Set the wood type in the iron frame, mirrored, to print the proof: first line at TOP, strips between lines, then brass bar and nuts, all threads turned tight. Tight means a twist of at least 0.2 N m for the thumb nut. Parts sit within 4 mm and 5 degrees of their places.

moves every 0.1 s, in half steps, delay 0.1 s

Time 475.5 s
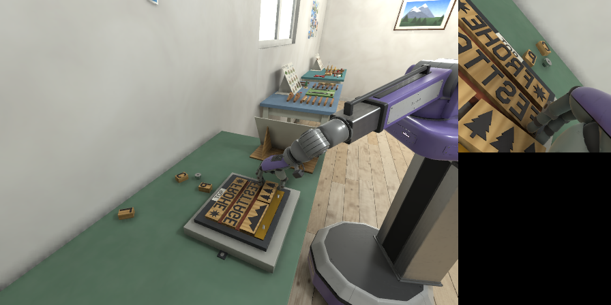C529 R534617406504599516411496546048t515513622i523579623m506572623r491531578l482532570e581563400

Rt500504500i500498500m500499500
Rt501512499i500494500m500496499r500499497l501500498
Rt501519496i499490499m500493497r500499496l501499496
Rt501519496i499489499m500491496r500499496l502499496
Rt501519496i499488499m499488496r500499496l502499496
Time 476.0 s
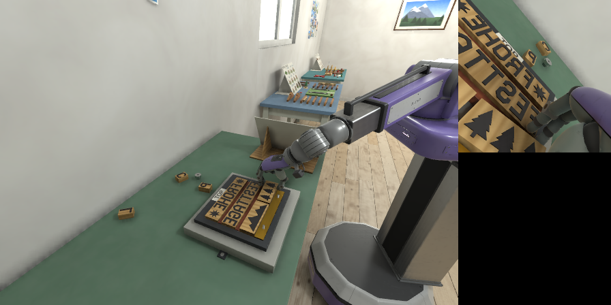C529 R534617406504599516411496546043t515516622i523577623m507571623r492530576l482532567e581563400

Ri500493499m499486495r500499496l502500496
Rm499486496r500499496l501499496
Rr500499496l501499496
Rt502519496i500496500r500499496l500499496
hold
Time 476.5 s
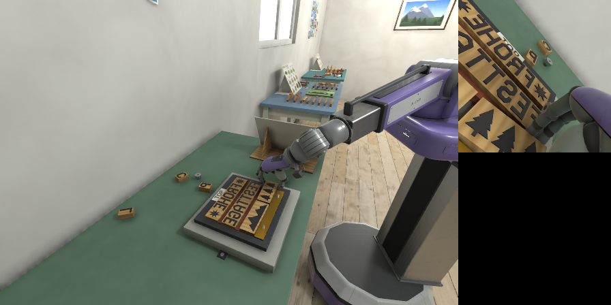C529 R535617406504599515411497546040t515516622i523572622m506571623r492529570l484530560e581563400

R501500502498500501500r500499496l500500498
R500498500496500502500r500499496l500501498
R500498500493500504500
R500498500491500505500
R500496500489500506500r500501498
R500496500488500504500
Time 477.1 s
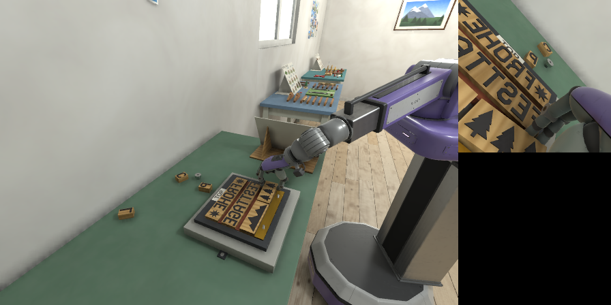C529 R534617406502599511411497546040t515516622i523572623m506571623r492528566l483531557e582562402

R500498500488502504500
R500498500491502505500r500501497
R500498500493500504500
hold
hold
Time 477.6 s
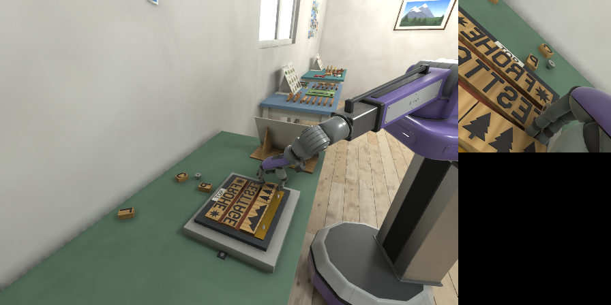C529 R534617405499600503411498546040t515516622i523572623m506571623r492529564l483531557e583562404

hold
hold
R500498500502500499500
R500498500505500497500
R500498500511500494500
R500498500512502493500t501513498i499499500m500490497
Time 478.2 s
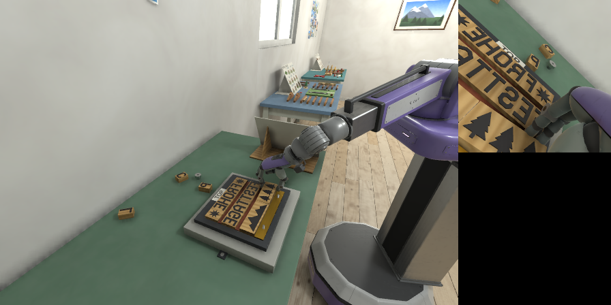C529 R534617405501600507411498546040t515516622i523572623m506571623r492529564l483531557e582562403

R500498500511502494500
R500500500509500495500t501514498i499498500m500489497
Rt502516497i500497499m499488496
Rt501514497m499489496
Rt501513498i500498500m499489497
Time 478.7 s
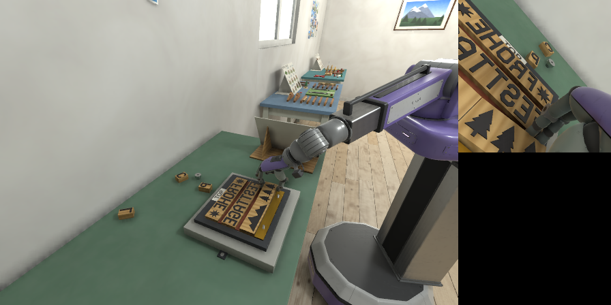C529 R534617405504599513411498546041t515516622i523572622m506571623r492529564l483531557e580562400

Rt501515497i500498500
Rt501517497i500497500m500488497
Rt502519496i500496499m500487496
hold
Rt501516497i500497500m500488496
Rt501514497i500499500m499489496
R499498503t501513498m499490497
hold
Rt501515497i500498499m500489496
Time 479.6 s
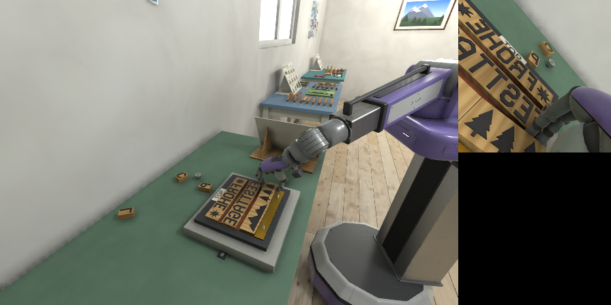C529 R534617405504599513411498546041t515516622i523572622m507571623r492529564l483531557e580562400

Rt501518497i500497500m500488496
Rt502527493i499492499m499484494r499500499
Rt503531491i499490499m499482493
Rt503533490i499488498m499479492
Rt503533490
hold
Rt502525494i499493499m499483495l501500500
Ri499494499m499484495
hold
R503498501498500501500t502525494
R504496503496500502500
